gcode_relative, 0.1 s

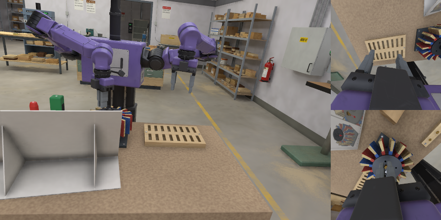R 438 60 181, 0 -1 -100, -59 -81 1, 10. L 439 391 291, 0 -1 -100, -17 -98 1, 63. Base. Camera 1296 350 515, -93 -2 -36, -6 99 10

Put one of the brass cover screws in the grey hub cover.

T1 G91 G1 X-0.3 Y0.4 Z-4.9 A0.0 B0.0 C0.0 S0.0
